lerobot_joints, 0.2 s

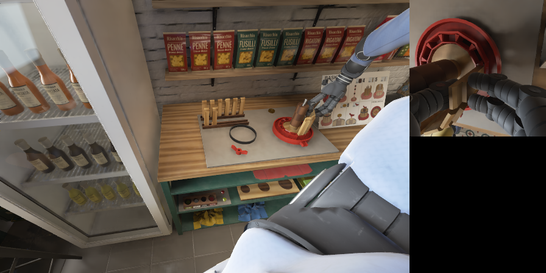R joints 1 127 -57 91 -21 49 -142, 383 -936 133, 15 25 -96, -47 -83 -29, 8, tips 0 -32 177, 15 -3 168, -15 -2 169. Torso joints 617. Base. Camera 121 -57 638, 60 -41 -68, -57 -82 0
{"j1.pos": 1.0, "j2.pos": 126.5, "j3.pos": -57.0, "j4.pos": 91.0, "j5.pos": -20.8, "j6.pos": 49.3, "j7.pos": -141.8, "grip.pos": 5, "thumb_x.pos": 0.0, "thumb_y.pos": -32.4, "thumb_z.pos": 177.2, "index_x.pos": 15.2, "index_y.pos": -2.9, "index_z.pos": 168.4, "middle_x.pos": -15.2, "middle_y.pos": -1.9, "middle_z.pos": 169.1, "t1.pos": 616.8, "forward.pos": 0.0, "left.pos": 0.0, "turn_left.pos": 0.0}

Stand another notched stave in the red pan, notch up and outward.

{"j1.pos": 1.0, "j2.pos": 126.4, "j3.pos": -57.0, "j4.pos": 90.9, "j5.pos": -20.7, "j6.pos": 49.0, "j7.pos": -141.8, "grip.pos": 0, "thumb_x.pos": 0.0, "thumb_y.pos": -32.0, "thumb_z.pos": 175.2, "index_x.pos": 15.2, "index_y.pos": -6.9, "index_z.pos": 165.4, "middle_x.pos": -15.2, "middle_y.pos": -7.9, "middle_z.pos": 165.2, "t1.pos": 616.8, "forward.pos": -0.1, "left.pos": 0.0, "turn_left.pos": 0.0}
